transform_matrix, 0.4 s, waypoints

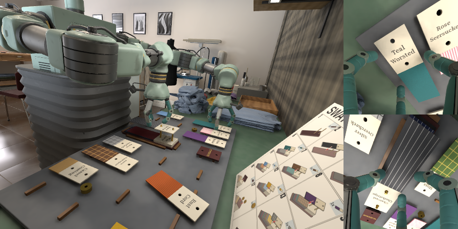R 395 26 92, -1 -2 -100, 0 100 -2, 57, tips 0 -40 147, 29 20 146, -29 20 145. L 603 295 38, 0 0 -100, 0 -100 0, 92, tips 0 55 147, 47 -27 146, -47 -27 147. Base. Camera 693 -482 330, -39 86 -34, 90 44 8
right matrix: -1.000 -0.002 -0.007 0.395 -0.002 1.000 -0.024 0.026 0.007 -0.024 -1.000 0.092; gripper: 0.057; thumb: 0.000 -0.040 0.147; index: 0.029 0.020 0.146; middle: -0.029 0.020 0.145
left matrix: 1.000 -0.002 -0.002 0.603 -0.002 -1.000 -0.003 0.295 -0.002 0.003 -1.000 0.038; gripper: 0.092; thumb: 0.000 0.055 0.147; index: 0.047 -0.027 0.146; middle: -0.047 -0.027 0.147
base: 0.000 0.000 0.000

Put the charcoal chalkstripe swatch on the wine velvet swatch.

right matrix: -1.000 -0.008 -0.010 0.395 -0.008 1.000 -0.026 0.026 0.010 -0.026 -1.000 0.080; gripper: 0.042; thumb: 0.000 -0.033 0.145; index: 0.027 0.016 0.145; middle: -0.028 0.016 0.145
left matrix: 1.000 -0.002 -0.001 0.603 -0.002 -1.000 -0.002 0.296 -0.001 0.002 -1.000 0.037; gripper: 0.093; thumb: 0.000 0.056 0.147; index: 0.047 -0.028 0.146; middle: -0.047 -0.028 0.147
base: 0.001 0.000 0.000
